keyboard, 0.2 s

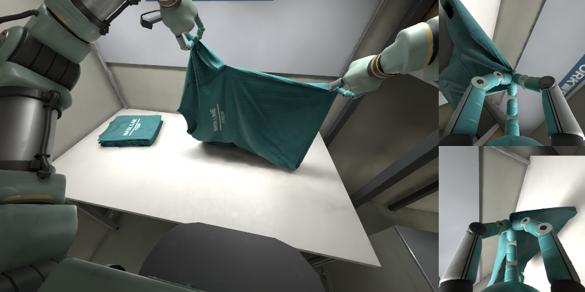R 408 208 495, 14 65 75, -42 73 -55, 2, tips 0 -10 143, 8 4 143, -7 4 143. L -90 87 589, 14 64 75, -68 -49 55, 1, tips 0 9 143, 7 -4 142, -7 -4 142. Base. Camera 647, 0 70 72, 100 0 0

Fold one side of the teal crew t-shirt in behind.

R> r17 z23 L> r17 w1 z21
